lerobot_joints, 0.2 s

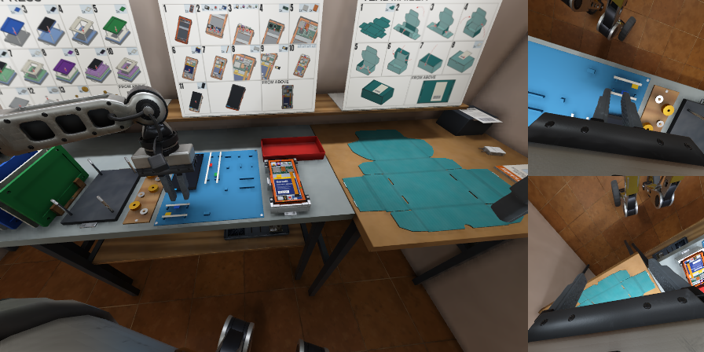R joints 121 69 -86 126 -60 109 -117, 295 -260 247, 0 0 -100, 0 100 0, 110. L joints 78 72 -81 117 -85 94 -111, 342 295 57, -17 -7 -98, -41 91 1, 20. Torso joints 355. Base. Head 15 45. Camera 118 21 408, 68 18 -71, 26 -97 0
{"right_j1.pos": 121.5, "right_j2.pos": 68.8, "right_j3.pos": -86.4, "right_j4.pos": 126.3, "right_j5.pos": -60.1, "right_j6.pos": 108.7, "right_j7.pos": -117.0, "right_grip.pos": 100, "left_j1.pos": 78.1, "left_j2.pos": 71.6, "left_j3.pos": -81.2, "left_j4.pos": 116.7, "left_j5.pos": -84.5, "left_j6.pos": 93.8, "left_j7.pos": -110.8, "left_grip.pos": 18, "t1.pos": 355.2, "forward.pos": 0.0, "left.pos": 0.0, "turn_left.pos": 0.0, "pan.pos": 15.0, "tilt.pos": 45.0}

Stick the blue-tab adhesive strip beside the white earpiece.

{"right_j1.pos": 121.4, "right_j2.pos": 68.8, "right_j3.pos": -86.5, "right_j4.pos": 126.3, "right_j5.pos": -60.2, "right_j6.pos": 108.7, "right_j7.pos": -117.0, "right_grip.pos": 100, "left_j1.pos": 75.8, "left_j2.pos": 74.7, "left_j3.pos": -82.1, "left_j4.pos": 116.7, "left_j5.pos": -85.5, "left_j6.pos": 92.1, "left_j7.pos": -117.6, "left_grip.pos": 18, "t1.pos": 355.2, "forward.pos": 0.0, "left.pos": 0.0, "turn_left.pos": 0.0, "pan.pos": 15.0, "tilt.pos": 45.0}
